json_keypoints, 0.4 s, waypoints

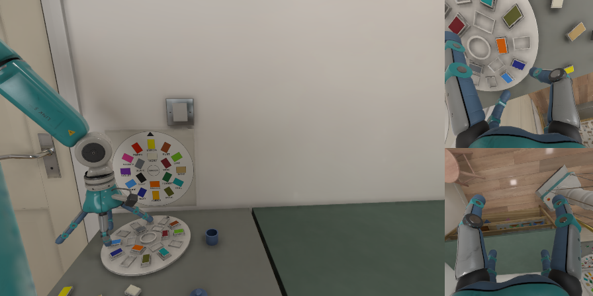R 360 -453 404, 0 0 -100, 0 100 0, 126, tips 0 -73 123, 72 0 123, 0 72 123, -72 0 123. L 214 578 69, 0 0 -100, -29 -96 0, 49, tips 0 31 123, 96 0 108, 0 -31 123, -96 0 109. Base. Head 49 15. Camera 137 70 398, 64 73 -25, 75 -66 0
{"right": {"points": [360.3, -453.2, 523.6, 360.1, -526.3, 403.6, 360.1, -380.2, 403.6], "thumb": [0.0, -72.6, 123.2], "index": [72.4, 0.0, 123.3], "middle": [0.0, 72.4, 123.3], "ring": [-72.4, 0.0, 123.3]}, "left": {"points": [214.1, 578.3, 189.1, 204.1, 545.6, 69.1, 224.0, 611.1, 69.1], "thumb": [0.0, 31.3, 122.9], "index": [96.5, 0.0, 108.2], "middle": [0.0, -30.6, 123.1], "ring": [-95.8, 0.0, 109.0]}, "base": [0.0, 0.0, 0.000], "head": [0.851, 0.256]}

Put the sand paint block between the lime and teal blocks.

{"right": {"points": [360.1, -453.5, 523.7, 360.0, -526.5, 403.7, 360.0, -380.4, 403.7]}, "left": {"points": [167.6, 483.2, 178.8, 159.6, 448.9, 58.8, 175.4, 517.8, 58.9], "thumb": [0.0, 32.2, 122.8], "index": [96.2, 0.0, 108.7], "middle": [0.0, -31.9, 123.0], "ring": [-95.9, 0.0, 109.1]}}
